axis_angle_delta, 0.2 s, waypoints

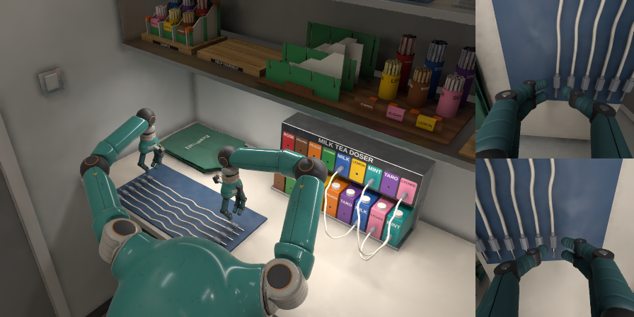R 467 39 68, -1 -7 -100, 94 -34 1, 20, tips 0 -19 145, 12 18 147, -12 18 147. L 617 451 75, 4 6 -100, -94 34 -2, 20, tips 0 19 145, 12 -18 146, -12 -18 147. Base. Camera -610 -363 1060, 79 28 -55, 33 -94 0

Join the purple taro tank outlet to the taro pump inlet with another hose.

right position: 0.0 0.0 -0.9; rotation: 0.85 -0.40 -0.33 0.1; gripper: 2.0; thumb: 0.0 0.0 0.0; index: 0.0 0.0 0.0; middle: 0.0 0.0 0.0
left position: 0.0 0.0 -0.9; rotation: -0.32 -0.95 -0.02 0.2; gripper: 2.0; index: 0.0 -0.1 0.0; middle: 0.0 0.0 0.0
base: 0.0 0.0 0.0
